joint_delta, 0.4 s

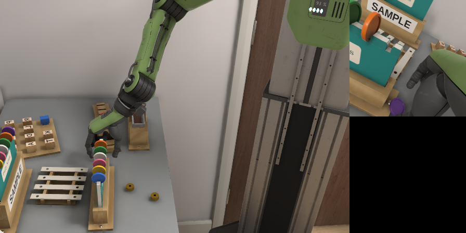R joints -38 53 99 -45 103, 295 -499 45, 16 7 -98, 50 -87 2, 31, tips 15 15 124, 15 79 125, 6 43 74, -10 40 66. Torso joints 836. Base. Camera 1094 18 787, -78 -30 -54, -38 92 5

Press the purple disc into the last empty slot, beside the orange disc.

R554436441510413488t501507499i501493499m500500500r500500500 B500500500
